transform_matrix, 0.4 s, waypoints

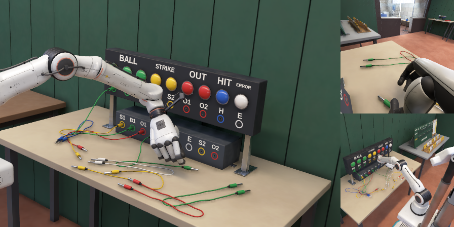R 729 -402 46, 31 -39 -87, -81 -59 -2, 25, tips 23 34 158, 23 98 158, 9 61 104, -14 57 92, -30 55 83. Base. Camera -638 -1308 755, 77 56 -30, 60 -80 7
matrix: 0.502 -0.808 0.308 0.729 -0.709 -0.589 -0.388 -0.402 0.495 -0.024 -0.869 0.046; gripper: 0.025; thumb: 0.023 0.034 0.158; index: 0.023 0.098 0.158; middle: 0.009 0.061 0.104; ring: -0.014 0.057 0.092; little: -0.030 0.055 0.083
base: 0.000 0.000 0.000

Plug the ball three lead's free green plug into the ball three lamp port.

matrix: 0.675 -0.618 0.402 0.769 -0.530 -0.786 -0.319 -0.394 0.513 0.002 -0.858 0.031; gripper: 0.028; thumb: 0.024 0.032 0.155; index: 0.023 0.101 0.157; middle: 0.009 0.062 0.105; ring: -0.014 0.057 0.094; little: -0.030 0.055 0.084
